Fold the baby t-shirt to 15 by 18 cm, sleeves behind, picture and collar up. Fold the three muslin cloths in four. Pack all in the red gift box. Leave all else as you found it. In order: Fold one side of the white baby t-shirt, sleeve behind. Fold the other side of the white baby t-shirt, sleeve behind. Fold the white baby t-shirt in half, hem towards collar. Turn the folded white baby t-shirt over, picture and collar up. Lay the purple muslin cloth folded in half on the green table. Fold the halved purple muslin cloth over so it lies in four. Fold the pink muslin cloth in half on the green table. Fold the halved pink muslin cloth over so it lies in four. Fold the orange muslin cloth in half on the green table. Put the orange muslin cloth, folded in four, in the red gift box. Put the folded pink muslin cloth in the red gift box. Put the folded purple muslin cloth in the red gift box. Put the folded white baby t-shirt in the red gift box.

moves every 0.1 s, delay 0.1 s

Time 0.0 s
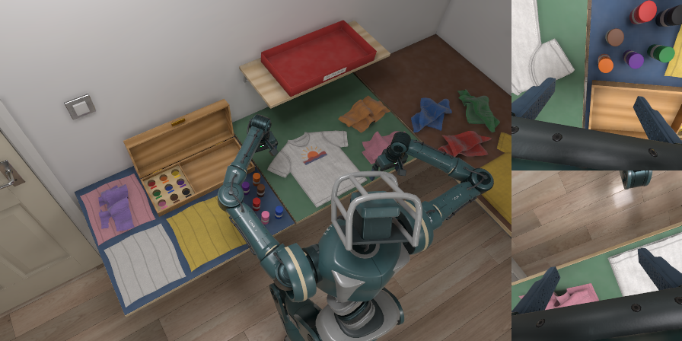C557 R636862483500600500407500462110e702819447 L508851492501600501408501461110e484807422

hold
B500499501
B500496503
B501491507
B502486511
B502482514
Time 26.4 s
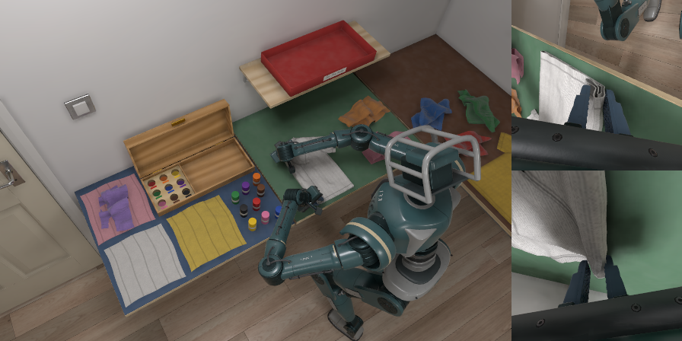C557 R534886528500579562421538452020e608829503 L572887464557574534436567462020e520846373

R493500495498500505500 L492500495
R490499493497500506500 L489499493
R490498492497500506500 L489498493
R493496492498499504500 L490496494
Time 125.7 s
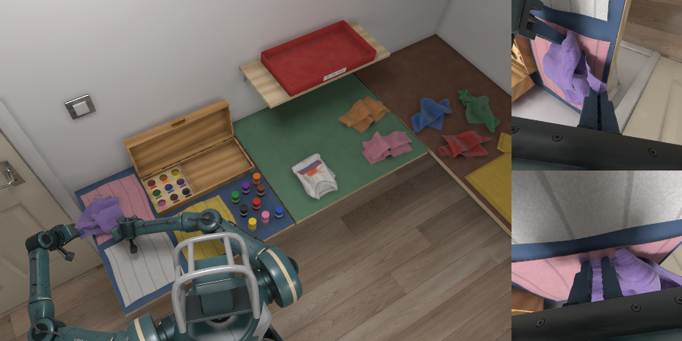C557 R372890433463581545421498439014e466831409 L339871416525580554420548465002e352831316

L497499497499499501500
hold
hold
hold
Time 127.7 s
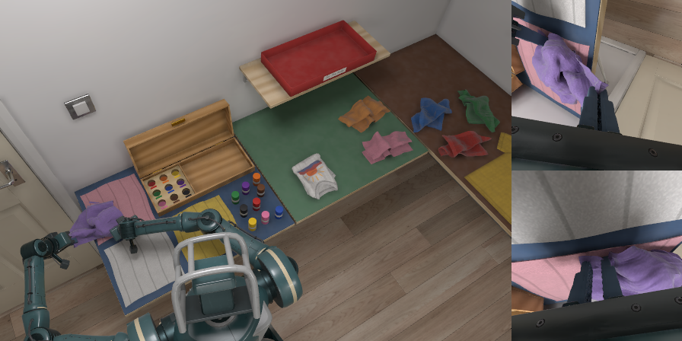C557 R372890433463581545421498439014e466831409 L335871407519584551419543460002e351829309

L497502493498499501500
L497502495
L498501498
hold
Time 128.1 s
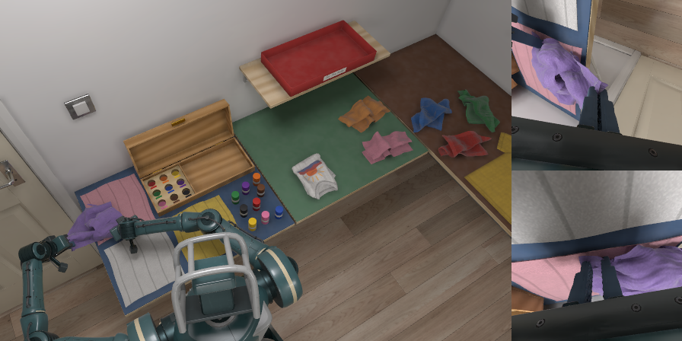C557 R372890433463581545421498439014e466831409 L333872404517585550419541459002e350829307

hold
L499501500
hold
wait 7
R499503499498500499500 L500501501
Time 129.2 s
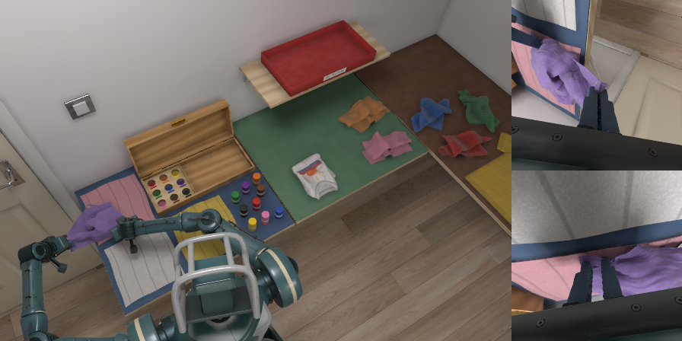C557 R372890433463581545421498439014e466831409 L333872404517585550419541459002e351829307

R500500498498499498500 L500502501
R501497497498499498500 L501503501
R501493498498499498500 L501504501
R501490499498499498500 L502504501
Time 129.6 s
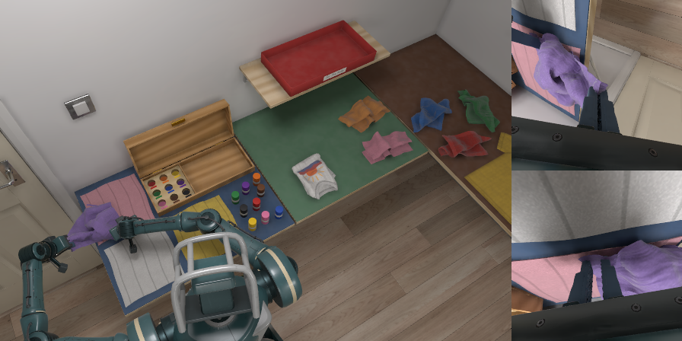C557 R372889432465583542422498438013e466831409 L333873404517585550419541459002e351829307

R502490498498499497500 L501504501
R502491498498499497500 L501503500
R502492498498499497500 L501503501
R501491498498499498500 L502504501e500498499
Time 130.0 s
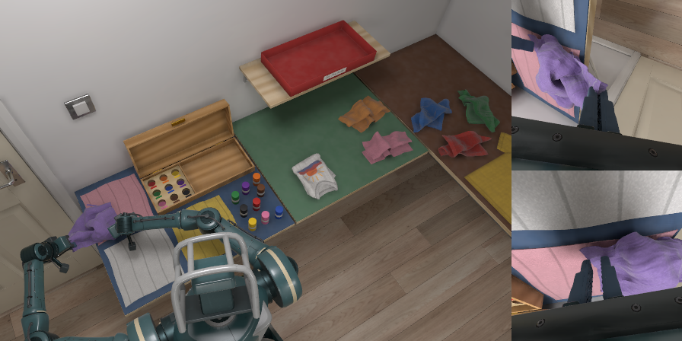C557 R373885431467586539423499437013e466829409 L334874405517585550419541459002e351830307

R501491498498499498500 L502504501
R502493499498499498500 L501502500
R501496499 L501502500
R501498500500500499500
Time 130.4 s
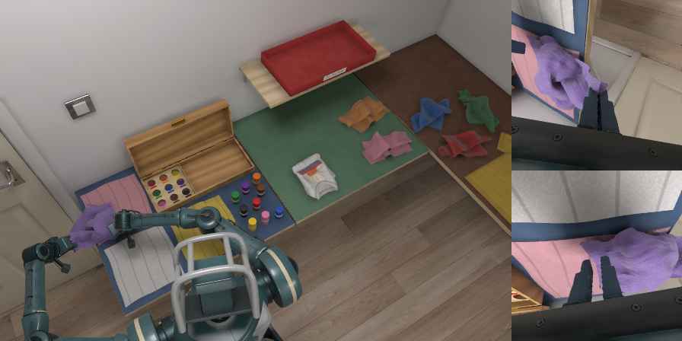C557 R373882430469588536424500436013e466827409 L334876405517585550419541459002e351829307

R500499500
hold
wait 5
L500499500
hold
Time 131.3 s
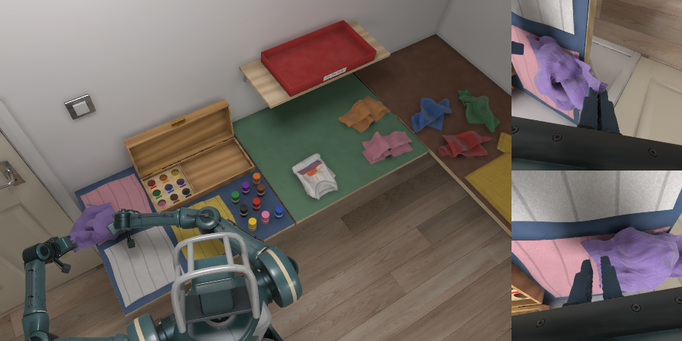C557 R373881430470588536423500436013e465826408 L335876405517585550419541459002e351829307

hold
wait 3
R500500500500500500535
hold
hold
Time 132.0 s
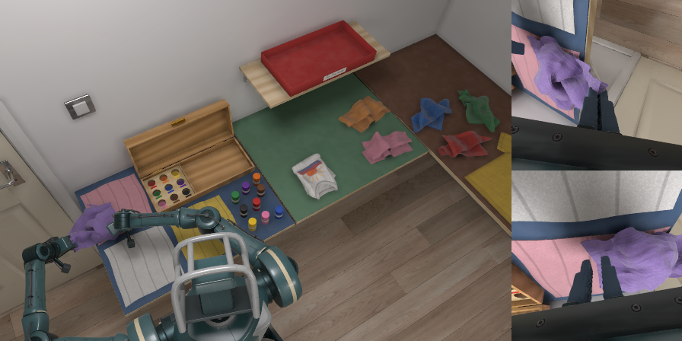C557 R373881430470588536423500436019e465826408 L335875405517585550419541459002e351829307

hold
hold
hold
hold
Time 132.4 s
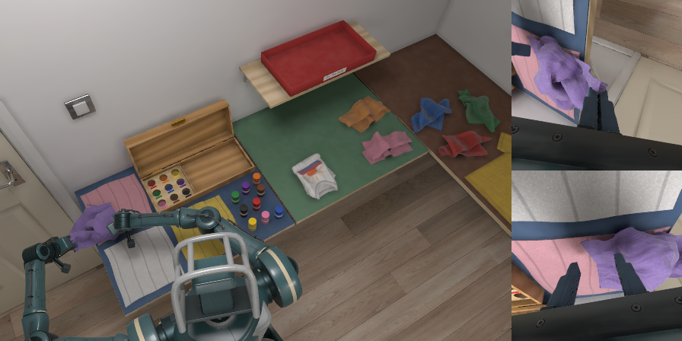C557 R373881430470588536423500436048e465826408 L335876405517585550419541459002e351829307

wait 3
L500496500500500501500
L501491500
L501486499500500501500
L501484499500500501500
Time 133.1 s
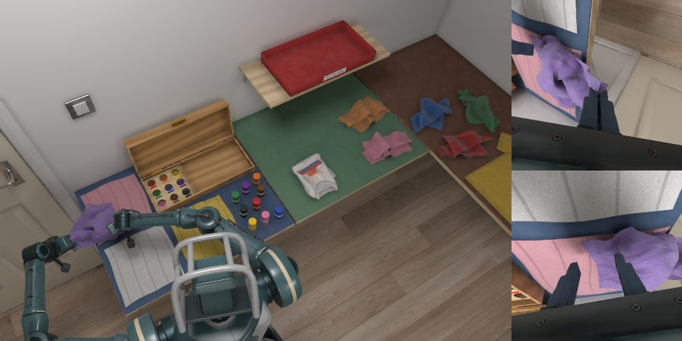C557 R373881430470588536423500436048e465826408 L335873405517585550418540459002e350829307

L501482500500500502500
L501481500
L501482500499499501500
L500482500
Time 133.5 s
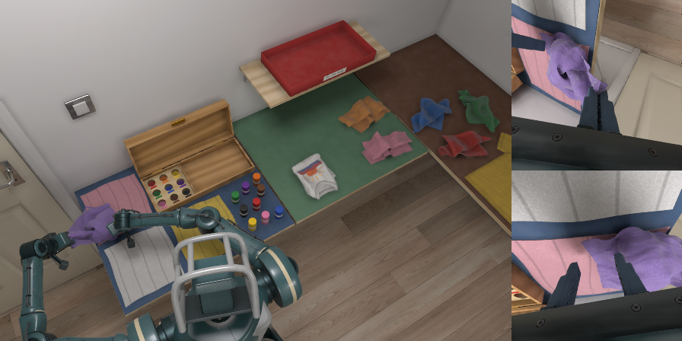C557 R373881430470588536423500436048e465826408 L335865405515585550417538459002e350827306

L501482500500500502500
L501481500500500502500
L501481500
L501482500500500501500
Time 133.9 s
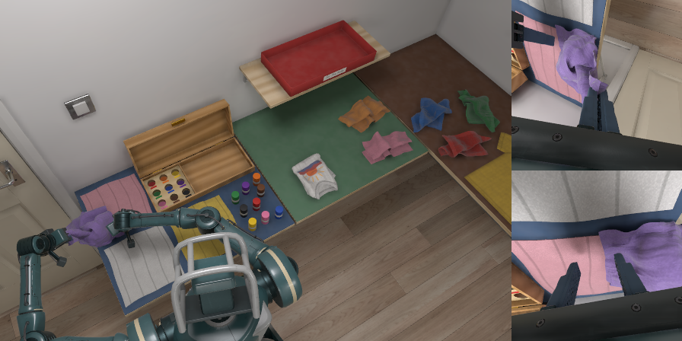C557 R373881430470588536423500436048e465826408 L336857405513586550417536458002e350824307

L501482500500499502500
L501482500
L501486500500500501500e499492501
L501491500
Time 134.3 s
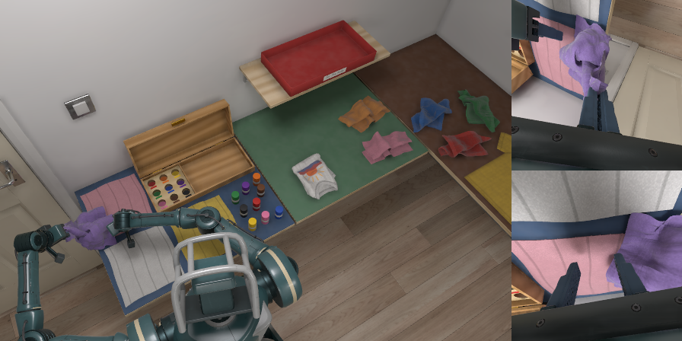C557 R373881430470588536423500436048e465826408 L336850405511586550416535458002e350822307

L500495500
L500498500
hold
hold
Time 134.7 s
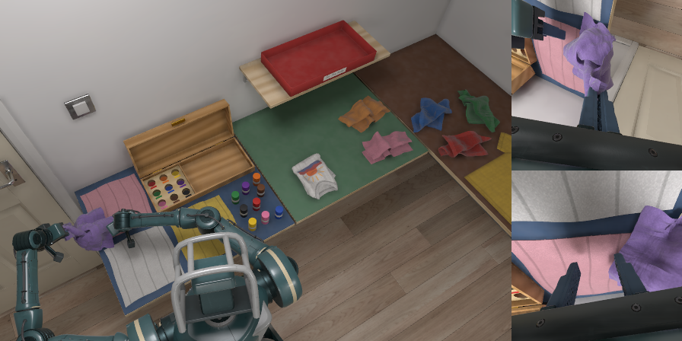C557 R373881430470588536423500436048e465826408 L336848405511586550416535458002e350820307

hold
hold
hold
hold
